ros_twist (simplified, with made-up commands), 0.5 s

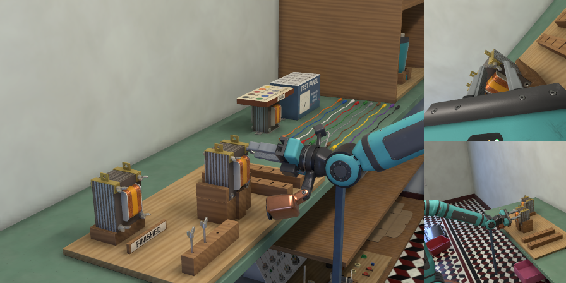R 729 107 182, 99 15 0, 12 -74 -66, 34. Base. Camera -61 1214 653, 61 -73 -31, -77 -64 -3

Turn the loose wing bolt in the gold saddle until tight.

twist: {linear: {x: 0.000, y: 0.000, z: 0.001}, angular: {x: -0.40, y: -0.06, z: 0.00}}
gripper: {position: 0.034}
cmd_vel: {linear: {x: 0.000, y: 0.000}, angular: {z: 0.000}}
